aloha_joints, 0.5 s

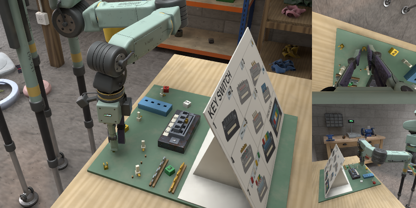R joints -8 100 85 106 79 92 66, 563 -347 46, -1 0 -100, -28 96 0, 19. Torso joints 591. Base. Camera 917 -904 642, -31 74 -59, 92 39 -1
[-0.139, 1.738, 1.486, 1.843, 1.381, 1.605, 1.149, 0.16, 0.591, 0.000, 0.000, 0.000]

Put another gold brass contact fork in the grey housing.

[-0.140, 1.734, 1.492, 1.845, 1.386, 1.601, 1.148, 0.00, 0.591, 0.000, 0.000, 0.000]
